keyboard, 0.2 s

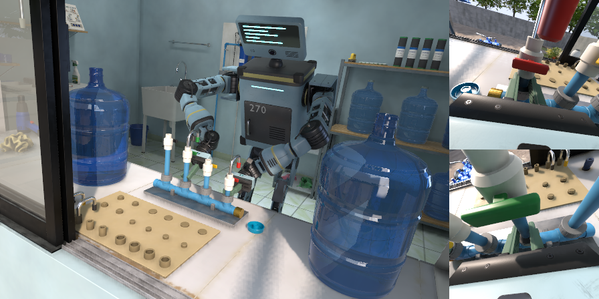R -109 496 1214, -41 57 -71, -87 0 50, 20. L 65 506 1117, -48 12 -87, -88 0 48, 20. Base. Camera 608, 3 29 96, 100 -10 0

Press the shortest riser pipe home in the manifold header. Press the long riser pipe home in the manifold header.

R> r2 z21 L> r1 z24
